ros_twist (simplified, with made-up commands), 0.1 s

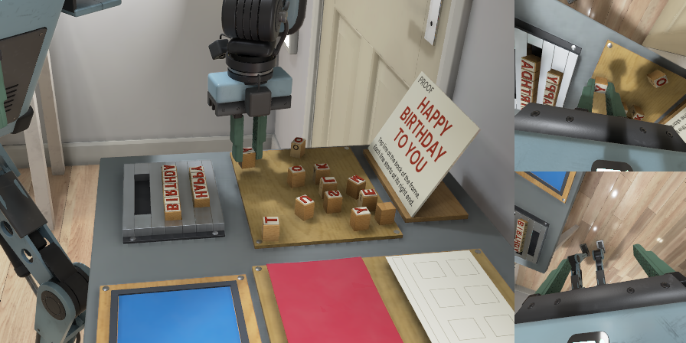R 387 -192 194, 0 0 -100, 0 -100 0, 110. L 470 207 38, 0 0 -100, 55 83 -1, 20. Base. Camera 963 -470 493, -50 71 -51, 81 59 4

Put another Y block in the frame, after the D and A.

right_twist: {linear: {x: 0.000, y: 0.000, z: 0.000}, angular: {x: 0.00, y: 0.00, z: 0.00}}
right_gripper: {position: 0.110}
left_twist: {linear: {x: -0.007, y: -0.004, z: 0.113}, angular: {x: 0.08, y: -0.01, z: 0.09}}
left_gripper: {position: 0.000}
cmd_vel: {linear: {x: 0.000, y: 0.000}, angular: {z: 0.00}}
